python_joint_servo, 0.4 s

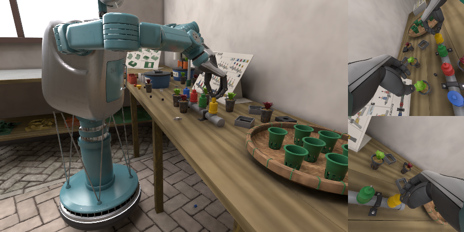R joints 108 38 -97 99 -121 66 -115, 627 -151 878, 0 0 -100, 100 8 0, 1, tips 16 41 122, 23 56 124, 6 59 125. L joints 116 37 -97 103 74 -61 46, 590 103 934, -1 0 -100, -90 43 1, 28, tips 15 -25 124, 24 -68 125, 6 -69 125. Torso joints 184. Base. Camera 585 -961 1078, -14 93 -34, 99 15 1
right.servo_j([1.884, 0.658, -1.690, 1.720, -2.109, 1.152, -2.013])
right.gripper.move(0.001)
right.move_thumb(0.016, 0.041, 0.122)
right.move_index(0.023, 0.056, 0.124)
right.move_middle(0.006, 0.059, 0.125)
left.servo_j([2.029, 0.650, -1.689, 1.790, 1.298, -1.067, 0.801])
left.gripper.move(0.028)
left.move_thumb(0.015, -0.025, 0.124)
left.move_index(0.024, -0.068, 0.125)
left.move_middle(0.006, -0.069, 0.125)
torso.move(0.184)
base.move(0.000, 0.000, 0.000)

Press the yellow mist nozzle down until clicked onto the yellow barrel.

right.servo_j([1.865, 0.656, -1.699, 1.713, -2.124, 1.138, -2.008])
right.gripper.move(0.000)
right.move_thumb(0.017, 0.051, 0.119)
right.move_index(0.022, 0.053, 0.123)
right.move_middle(0.006, 0.051, 0.122)
left.servo_j([2.028, 0.647, -1.689, 1.783, 1.300, -1.067, 0.797])
left.gripper.move(0.029)
left.move_index(0.024, -0.069, 0.125)
left.move_middle(0.006, -0.068, 0.125)
